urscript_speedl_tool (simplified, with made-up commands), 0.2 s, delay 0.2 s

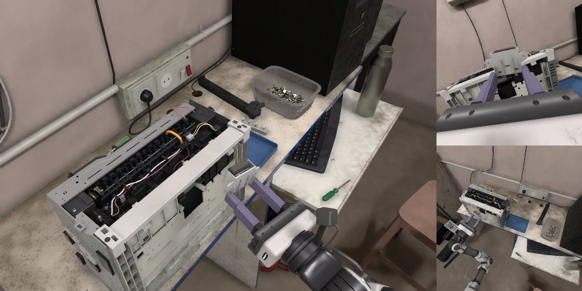R 40 506 399, -64 -17 75, 74 13 66, 49. Camera 1521, -1 70 71, 100 1 0

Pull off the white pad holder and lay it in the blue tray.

speedl(in_tool([0.204, 0.175, 0.090, -0.82, -0.34, 0.71]), a=5)
rq_move(164)
